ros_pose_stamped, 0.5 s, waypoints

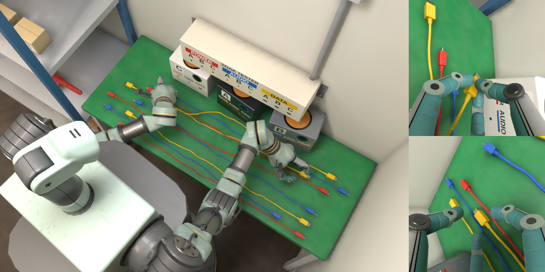R 552 -287 47, 16 -72 -67, -14 66 -74, 44, tips 0 -30 146, 26 15 147, -26 15 147. L 504 303 78, 55 63 -55, 35 43 83, 7, tips 0 5 145, 14 -5 145, -13 -6 145. Base. Camera 60 -323 1372, 27 26 -93, 63 -77 -3
right_pose: {position: {x: 0.5522, y: -0.2872, z: 0.0474}, orientation: {x: -0.097, y: 0.909, z: -0.403, w: 0.045}}
right_gripper: {position: 0.0441}
right_thumb: {thumb_x: 0.0000, thumb_y: -0.0299, thumb_z: 0.1464}
right_index: {index_x: 0.0261, index_y: 0.0152, index_z: 0.1468}
right_middle: {middle_x: -0.0261, middle_y: 0.0152, middle_z: 0.1468}
left_pose: {position: {x: 0.5040, y: 0.3027, z: 0.0784}, orientation: {x: 0.303, y: 0.827, z: 0.441, w: 0.172}}
left_gripper: {position: 0.0073}
left_thumb: {thumb_x: 0.0000, thumb_y: 0.0053, thumb_z: 0.1448}
left_index: {index_x: 0.0142, index_y: -0.0053, index_z: 0.1454}
left_middle: {middle_x: -0.0132, middle_y: -0.0058, middle_z: 0.1449}
base: {forward: 0.0000, left: 0.0000, turn_left: 0.000}

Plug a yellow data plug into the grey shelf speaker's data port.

right_pose: {position: {x: 0.5522, y: -0.2871, z: 0.0474}, orientation: {x: -0.097, y: 0.909, z: -0.403, w: 0.045}}
right_gripper: {position: 0.0443}
right_thumb: {thumb_x: 0.0000, thumb_y: -0.0300, thumb_z: 0.1464}
right_index: {index_x: 0.0259, index_y: 0.0156, index_z: 0.1461}
right_middle: {middle_x: -0.0259, middle_y: 0.0156, middle_z: 0.1461}
left_pose: {position: {x: 0.5057, y: 0.2161, z: 0.1033}, orientation: {x: 0.539, y: 0.681, z: 0.383, w: 0.315}}
left_gripper: {position: 0.0000}
left_thumb: {thumb_x: 0.0000, thumb_y: 0.0007, thumb_z: 0.1422}
left_index: {index_x: -0.0005, index_y: -0.0007, index_z: 0.1378}
left_middle: {middle_x: -0.0006, middle_y: -0.0010, middle_z: 0.1383}
base: {forward: -0.0001, left: -0.0001, turn_left: 0.000}
